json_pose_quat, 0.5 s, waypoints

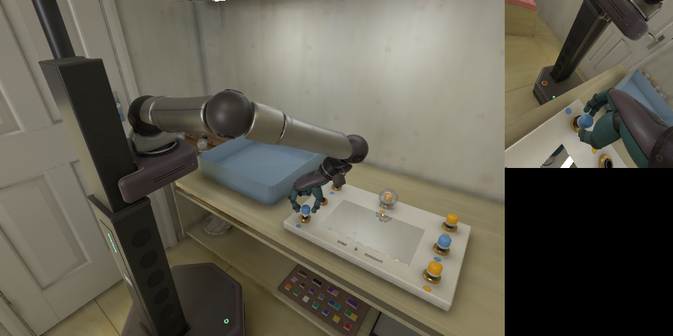R 282 -414 76, 1 0 -100, -41 91 -1, 33, tips 15 23 124, 23 71 125, 6 70 125, -10 40 61, -22 40 55. Base. Camera -306 -753 606, 63 60 -49, 66 -75 -5
{"arm": {"position": [0.282, -0.414, 0.076], "rotation": [0.005, -0.208, 0.978, -0.002], "gripper": 0.033, "thumb": [0.015, 0.023, 0.124], "index": [0.023, 0.071, 0.125], "middle": [0.006, 0.070, 0.125], "ring": [-0.010, 0.040, 0.061], "little": [-0.022, 0.040, 0.055]}, "base": [0.000, 0.000, 0.000]}

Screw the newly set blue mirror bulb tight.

{"arm": {"rotation": [0.001, -0.725, 0.689, 0.002], "thumb": [0.015, 0.022, 0.124], "middle": [0.007, 0.070, 0.125], "ring": [-0.010, 0.040, 0.066], "little": [-0.022, 0.040, 0.059]}}
